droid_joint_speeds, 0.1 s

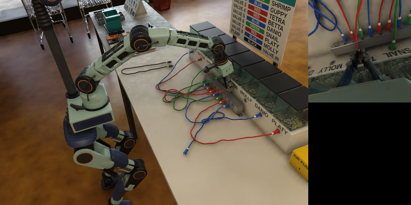R joints 27 50 17 62 -9 52 -14, 720 -192 102, 32 0 -95, -1 100 0, 13. Torso joints 272. Base. Camera 71 -1128 929, 19 75 -63, 94 -32 -10

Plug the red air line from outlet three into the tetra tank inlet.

[0.01, -0.02, 0.00, 0.03, 0.00, -0.02, 0.00, 1.00, 0.000, 0.000, 0.000, 0.00]
